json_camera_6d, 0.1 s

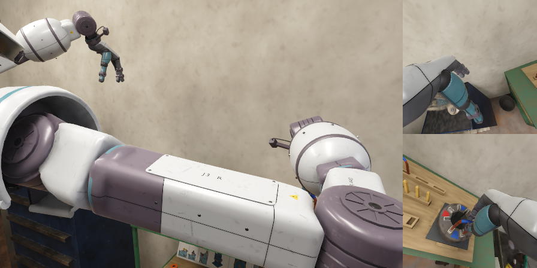R 348 193 876, 4 98 19, 58 -18 79, 0, tips 22 46 153, 25 71 155, 9 55 81. L -414 -256 1239, 3 98 20, -30 20 -93, 119, tips 21 14 152, 30 -130 154, 6 -130 154. Base. Camera 582, -3 -98 -20
{"right": {"position": [0.348, 0.193, 0.876], "rotation": [-0.811, -0.085, 0.579, 0.584, -0.178, 0.792], "gripper": 0.000, "thumb": [0.022, 0.046, 0.153], "index": [0.025, 0.071, 0.155], "middle": [0.009, 0.055, 0.081]}, "left": {"position": [-0.414, -0.256, 1.239], "rotation": [0.953, 0.037, -0.300, -0.301, 0.203, -0.932], "gripper": 0.119, "thumb": [0.021, 0.014, 0.152], "index": [0.030, -0.130, 0.154], "middle": [0.006, -0.130, 0.154]}, "base": [0.000, 0.000, 0.000]}

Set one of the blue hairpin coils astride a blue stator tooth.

{"right": {"position": [0.348, 0.197, 0.877], "rotation": [-0.811, -0.086, 0.579, 0.585, -0.179, 0.791], "gripper": 0.000, "thumb": [0.022, 0.052, 0.151], "index": [0.025, 0.066, 0.153], "middle": [0.009, 0.055, 0.081]}, "left": {"position": [-0.414, -0.256, 1.239], "rotation": [0.953, 0.036, -0.300, -0.301, 0.203, -0.932], "gripper": 0.119, "thumb": [0.021, 0.014, 0.152], "index": [0.030, -0.130, 0.154], "middle": [0.006, -0.130, 0.154]}, "base": [0.000, 0.000, 0.000]}
